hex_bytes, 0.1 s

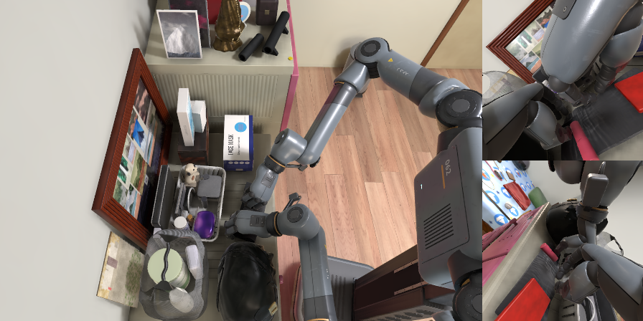R 37 906 394, -52 86 -2, -23 -16 -96, 0, tips 17 37 122, 24 56 123, 6 43 74, -13 40 66. L 9 926 314, -30 95 -1, 94 30 -17, 22, tips 17 -26 122, 25 -64 125, 6 -66 124, -14 -63 121. Camera 2058, 1 86 51, 100 -2 0

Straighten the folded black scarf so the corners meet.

8247F28118247E785DF6E80080080080080080080080080080080080080A7FE7F389B7DC858C578027F1801800800800800800800800800800
